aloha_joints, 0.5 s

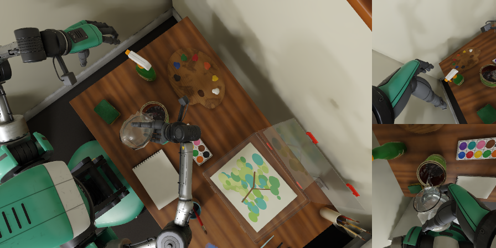R joints 126 23 -94 74 -36 93 -83, 486 48 980, -72 66 -23, 17 -16 -97, 96, tips 15 -8 124, 21 107 124, 4 109 125, -13 108 121, -28 99 105. L joints 153 52 -85 86 94 -101 34, 535 266 1174, 0 0 -100, -100 0 0, 96, tips 15 12 123, 21 -106 124, 4 -106 125, -13 -107 122, -28 -104 102. Torso joints 107. Camera 570 -90 1980, 5 5 -100, 80 -60 1
[2.677, 0.916, -1.490, 1.495, 1.640, -1.764, 0.589, 1.00, 0.015, 0.012, 0.123, 0.021, -0.106, 0.124, 0.004, -0.106, 0.125, -0.013, -0.107, 0.122, -0.028, -0.104, 0.102, 2.192, 0.403, -1.648, 1.289, -0.632, 1.622, -1.447, 1.00, 0.015, -0.008, 0.124, 0.021, 0.107, 0.124, 0.004, 0.109, 0.125, -0.013, 0.108, 0.121, -0.028, 0.099, 0.105, 0.107]

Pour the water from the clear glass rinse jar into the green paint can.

[2.677, 0.917, -1.490, 1.497, 1.640, -1.764, 0.590, 1.00, 0.015, 0.012, 0.123, 0.021, -0.106, 0.124, 0.004, -0.106, 0.125, -0.013, -0.107, 0.122, -0.028, -0.104, 0.102, 2.180, 0.368, -1.652, 1.223, -0.587, 1.669, -1.388, 0.89, 0.017, 0.039, 0.125, 0.020, 0.079, 0.129, 0.004, 0.092, 0.127, -0.012, 0.102, 0.123, -0.028, 0.099, 0.105, 0.107]
